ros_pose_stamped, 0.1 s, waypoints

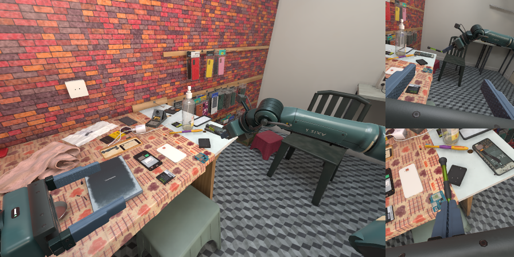R 549 -330 136, 69 16 -71, 23 -97 0, 1. L 363 47 223, 40 -91 -7, -91 -40 0, 110. Base. Head -21 30. Camera 114 -33 459, 81 -31 -50, -36 -93 0
right_pose: {position: {x: 0.5490, y: -0.3301, z: 0.1360}, orientation: {x: -0.918, y: -0.105, z: -0.379, w: 0.046}}
right_gripper: {position: 0.0008}
left_pose: {position: {x: 0.3627, y: 0.0469, z: 0.2229}, orientation: {x: 0.613, y: -0.399, z: 0.571, w: 0.372}}
left_gripper: {position: 0.1100}
base: {forward: 0.0000, left: 0.0000, turn_left: 0.000}
head: {pan: -0.369, tilt: 0.519}

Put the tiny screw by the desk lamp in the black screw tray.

right_pose: {position: {x: 0.5487, y: -0.3300, z: 0.1363}, orientation: {x: -0.918, y: -0.105, z: -0.380, w: 0.047}}
right_gripper: {position: 0.0003}
left_pose: {position: {x: 0.3624, y: 0.0469, z: 0.2231}, orientation: {x: 0.613, y: -0.399, z: 0.572, w: 0.372}}
base: {forward: 0.0059, left: 0.0034, turn_left: -0.025}
